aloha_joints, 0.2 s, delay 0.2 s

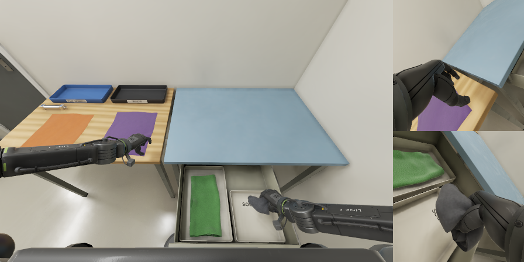R joints 55 77 -124 121 -19 -34 96, 282 -298 150, -7 -3 -100, 95 31 -7, 9, tips 14 25 105, 18 46 106, 3 47 105, -11 42 102, -24 43 92. L joints 87 67 -125 116 8 -25 80, 484 232 288, 19 -9 -98, -88 42 -21, 30, tips 12 -10 105, 13 -69 105, 6 -37 63, -8 -34 55, -18 -33 50. Torso joints 782. Base. Head 0 50. Camera 129 0 834, 64 0 -77, 0 -100 0
[1.521, 1.169, -2.177, 2.031, 0.145, -0.442, 1.400, 0.38, 0.012, -0.010, 0.105, 0.013, -0.069, 0.105, 0.006, -0.037, 0.063, -0.008, -0.034, 0.055, -0.018, -0.033, 0.050, 0.965, 1.348, -2.166, 2.104, -0.335, -0.599, 1.677, 0.12, 0.014, 0.025, 0.105, 0.018, 0.046, 0.106, 0.003, 0.047, 0.105, -0.011, 0.042, 0.102, -0.024, 0.043, 0.092, 0.782, 0.000, 0.000, 0.000, 0.001, 0.874]

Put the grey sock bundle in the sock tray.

[1.520, 1.170, -2.176, 2.031, 0.144, -0.442, 1.400, 0.38, 0.012, -0.010, 0.105, 0.013, -0.069, 0.105, 0.006, -0.037, 0.063, -0.008, -0.034, 0.055, -0.018, -0.033, 0.049, 0.764, 1.175, -2.095, 1.868, -0.543, -0.588, 1.904, 0.07, 0.013, 0.027, 0.104, 0.018, 0.045, 0.106, 0.003, 0.046, 0.105, -0.011, 0.041, 0.102, -0.024, 0.043, 0.092, 0.782, 0.000, 0.000, 0.000, 0.001, 0.874]
